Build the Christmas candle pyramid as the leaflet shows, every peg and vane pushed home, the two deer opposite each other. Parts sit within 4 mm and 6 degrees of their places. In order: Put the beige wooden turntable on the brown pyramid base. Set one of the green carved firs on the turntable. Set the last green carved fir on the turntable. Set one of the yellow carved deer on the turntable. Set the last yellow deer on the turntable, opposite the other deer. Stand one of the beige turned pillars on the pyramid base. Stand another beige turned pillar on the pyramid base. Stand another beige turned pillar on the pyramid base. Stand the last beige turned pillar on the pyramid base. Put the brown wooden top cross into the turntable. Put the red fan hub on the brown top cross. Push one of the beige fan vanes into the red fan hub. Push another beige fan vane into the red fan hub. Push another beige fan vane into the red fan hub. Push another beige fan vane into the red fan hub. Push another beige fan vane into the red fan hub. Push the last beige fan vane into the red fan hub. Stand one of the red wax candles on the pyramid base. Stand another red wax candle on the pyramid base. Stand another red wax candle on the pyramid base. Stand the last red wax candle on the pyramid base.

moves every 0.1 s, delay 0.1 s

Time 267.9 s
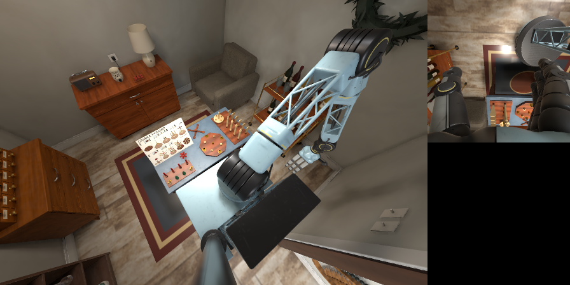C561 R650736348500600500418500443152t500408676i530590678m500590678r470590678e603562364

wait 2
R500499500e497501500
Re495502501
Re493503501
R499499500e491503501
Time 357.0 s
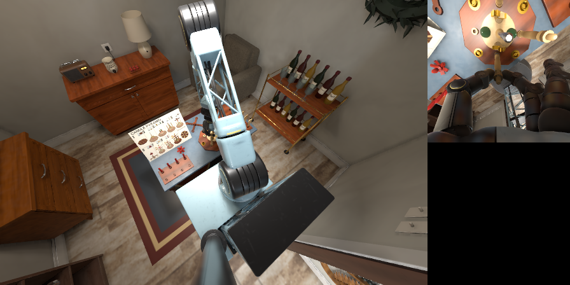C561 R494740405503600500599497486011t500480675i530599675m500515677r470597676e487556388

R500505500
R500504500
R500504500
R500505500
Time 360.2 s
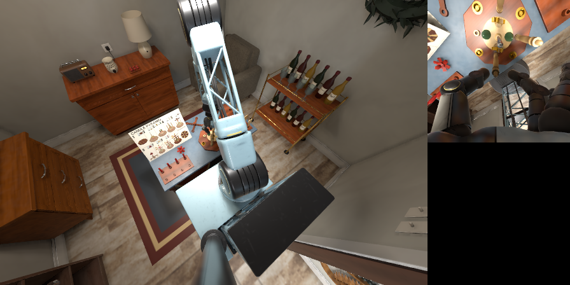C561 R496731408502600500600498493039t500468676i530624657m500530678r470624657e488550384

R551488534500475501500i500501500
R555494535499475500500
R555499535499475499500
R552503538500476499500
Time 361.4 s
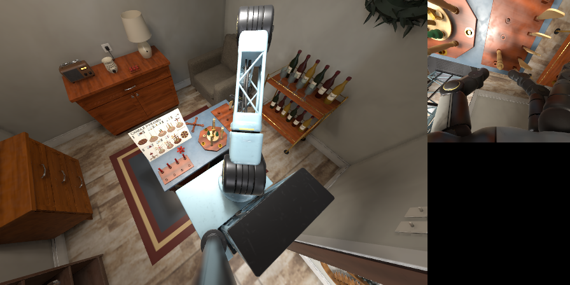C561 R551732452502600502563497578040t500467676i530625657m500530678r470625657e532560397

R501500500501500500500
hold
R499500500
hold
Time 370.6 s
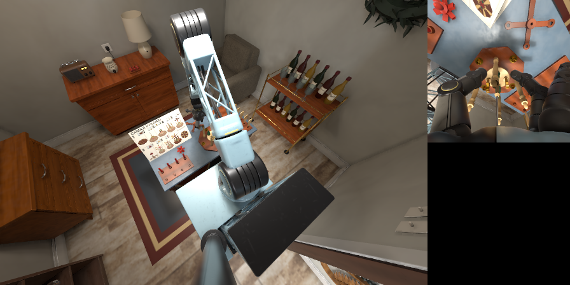C561 R469740432501600501529499596051t500462676i530622659m500536678r470624657e479561389

R479541546499523500500
R482542547500524500500
R479543545501524500500
R477542543502524500500
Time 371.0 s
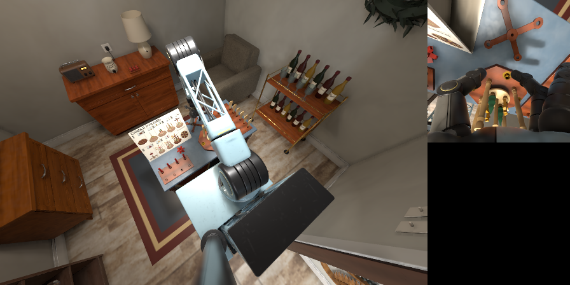C561 R459757450501600497559501581052t500461676i530622659m500537678r470625657e469584395

R478539540502522500500
R483533529503517501500
R489526517503510501500
R495514507502505501500
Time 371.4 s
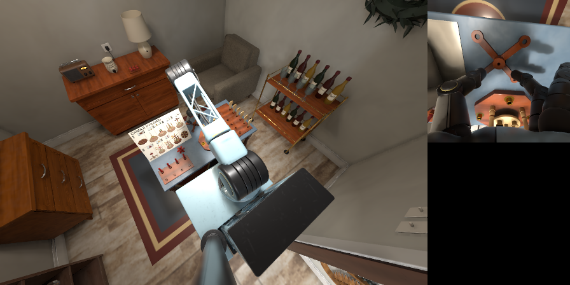C561 R452772464501600498579501561052t500461676i530622659m500537678r470625657e462608398

hold
R500499500501500500500
hold
hold
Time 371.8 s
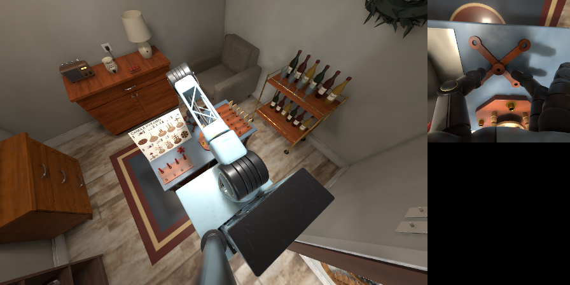C561 R450774465500600499581500559052t500461676i530622659m500537678r470625657e461612398

hold
R501508500t500502500i500502498m500498500
R500515499t500505500m500495500
R500518499
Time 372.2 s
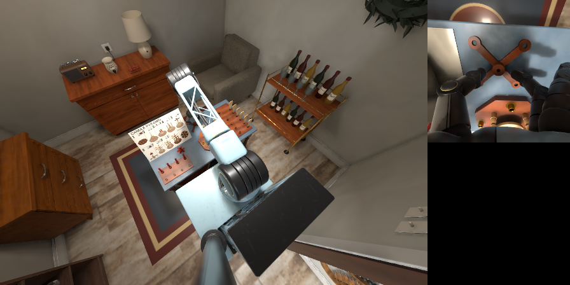C561 R451776465500600499581500559051t500462676i530622660m500536678r470625657e461612398

R500515499t500505500i500503497m500495500
R500509500t500505500m500495500
Rt500505500m500495500
Rt500505500m500495500
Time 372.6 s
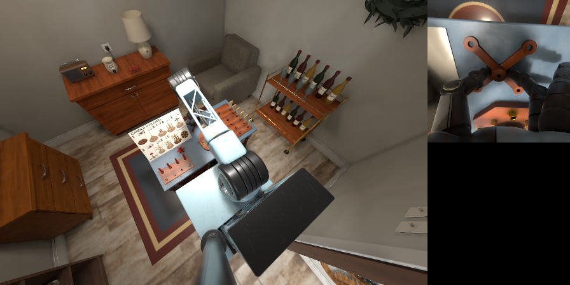C561 R450781465500600499581500559039t500468676i530621660m500530678r470625657e461618399

Rt500505500m500495500
Rt500505500m500495500
Rt500505500m500495500
Rt500505499m500493498r500499501
Rt500514494i500500499m500478491r500496504
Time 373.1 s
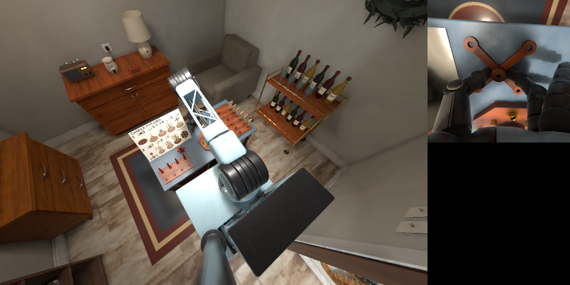C561 R451781465500600499581500559029t500473676i530621660m500525679r470625657e461618399

Rt500524490i500497503m500464483r500493506
Rt500527488i500494505m500460480r500493506
Ri500494505m500460480r500492506
Ri500493505r500492506
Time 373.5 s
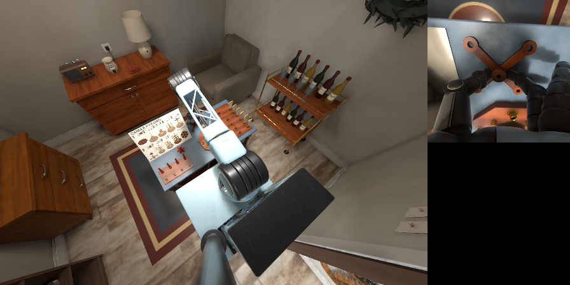C561 R451781465500600499581500559025t500475675i530616664m500523677r470618662e461618399

R501498500i500494504r500492506
R501487499i500496503r500492505
R503474497i500495503r500492505
R507457491r500492505
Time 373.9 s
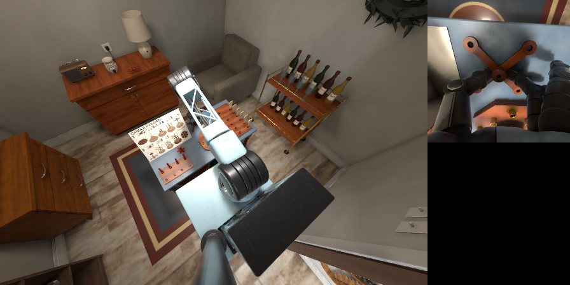C561 R451778464500600500581500559025t500475675i530610669m500524677r470608669e461616398

R513446484i500498501r500492505
R518441478i500497502r500492504
R521441475
R524442473
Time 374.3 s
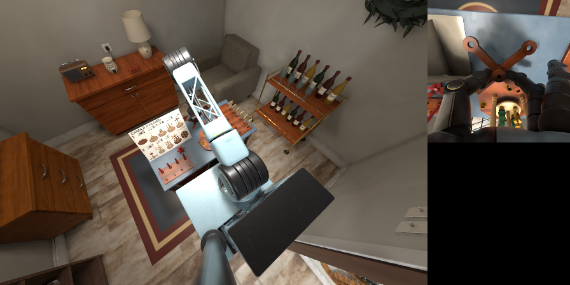C561 R457757457500600500581500559025t500475675i530605672m500524677r470599675e463594396

R525443473i500499500r500497501
R528444472
R530445472
R534447473i500497501
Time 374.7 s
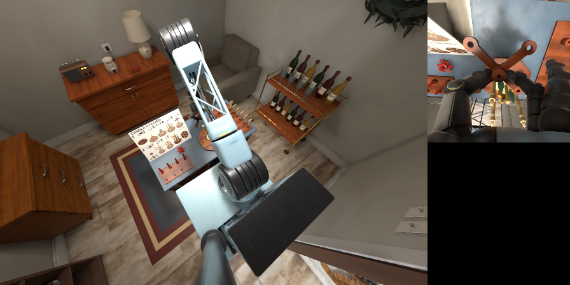C561 R467734446500600501581500559025t500475675i530603673m500524677r470595676e470568388

R538450474499499499500i500496502
R542455474i500495502
R545461472499499500500i500495502
R543474469498499500500
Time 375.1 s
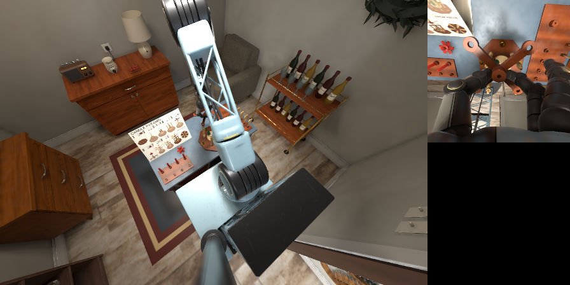C561 R483714435500600501580499560025t500475675i530599675m500524677r470595676e480547378

R536487469i500497501
R522501476499499499500
R511508487
R504508494
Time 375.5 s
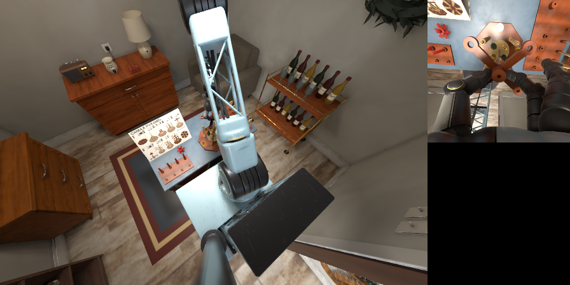C561 R495710424500600501579499561025t500475675i530595676m500524677r470595676e491537373

R502504499499500500500
hold
hold
hold
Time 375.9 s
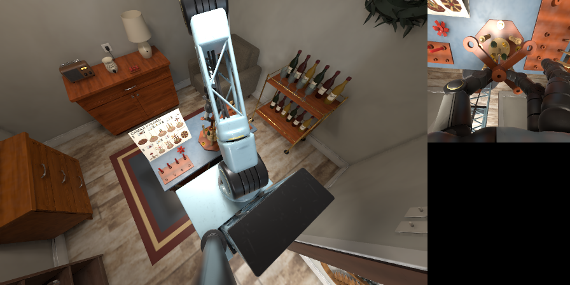C561 R496711424500600500579500561025t500475675i530595676m500524677r470595676e491538374

R500501500
R501502500
R502504500
R501504501
R500505500
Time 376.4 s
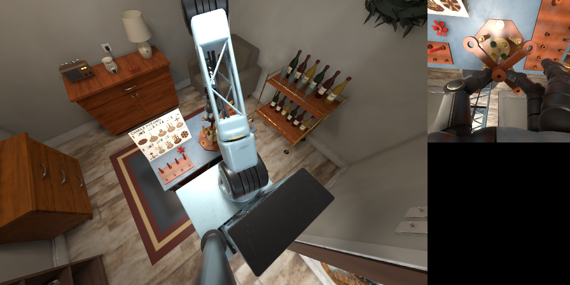C561 R497713424500600500579500561025t500475675i530595676m500524677r470595676e492538375

R500505500
R500505499
R500505500
R500504500
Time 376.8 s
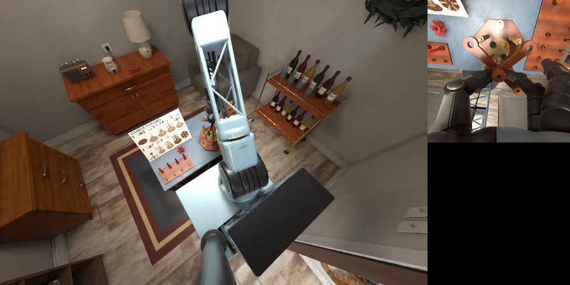C561 R496715424500600500579500561025t500475675i530595676m500524677r470595676e492540376

hold
hold
hold
R500507499
R500516499500499499500
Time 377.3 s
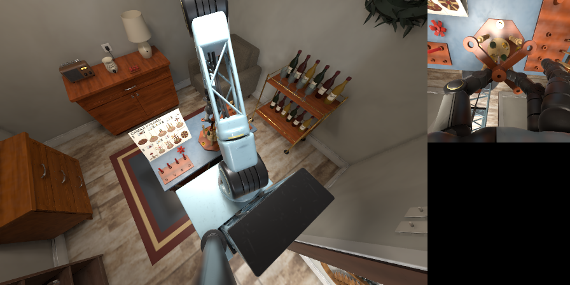C561 R496716424500600500579500561025t500475675i530595676m500524677r470595676e492541377

R500522500
R499522500
R500520500501500499500
R500518500
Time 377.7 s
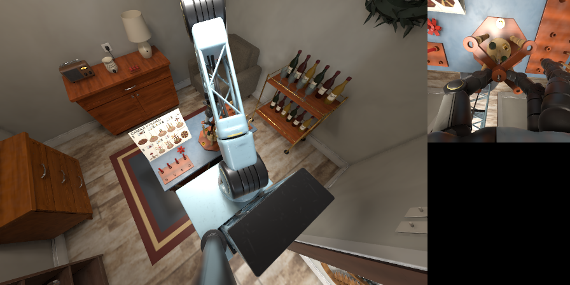C561 R496724424501600500579499562025t500475675i530595676m500524677r470595676e491546382

R499511500
R500504499
hold
hold
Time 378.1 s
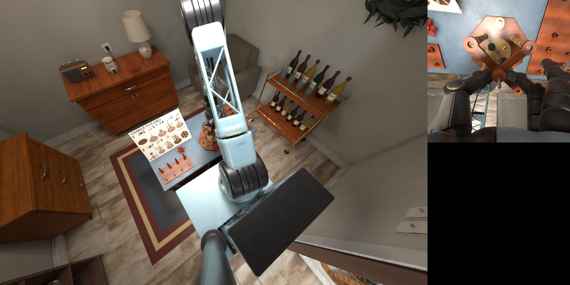C561 R496728424502600500579498562025t500475675i530595676m500524677r470595676e490550385

hold
hold
hold
hold
R500501501
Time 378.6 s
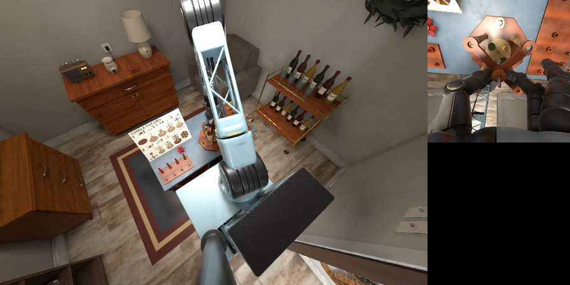C561 R496728424502600500579498562025t500475675i530595676m500524677r470595676e490550385

R500502502500501500500
R500504501
R500505500
R500505500
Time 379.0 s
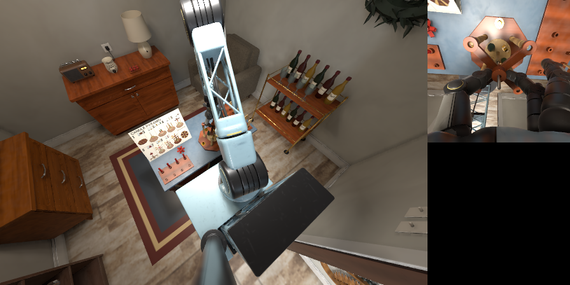C561 R496729424502600500579498561025t500475675i530595676m500524677r470595676e490551386

R500505500
R500506500
R500506500
R500505500
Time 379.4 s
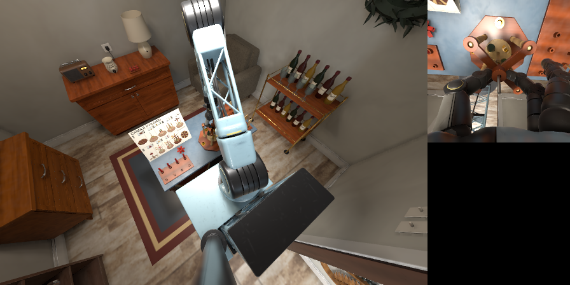C561 R496732424502600500579498561025t500475675i530595676m500524677r470595676e490553387

R500505500
R500505500
R500505500
R500500500
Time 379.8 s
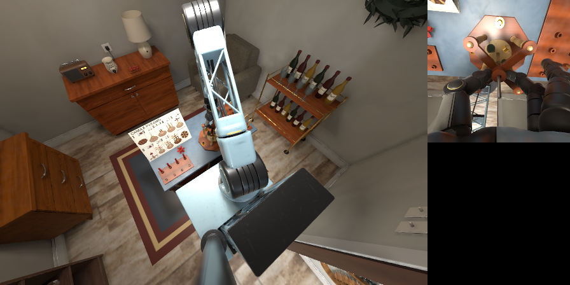C561 R496734424502600500579498561025t500475675i530595676m500524677r470595676e490555388

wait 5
Rt500520493m500466485
Rt500508498m500486496
Rt500499500m500500501
Rm500501500
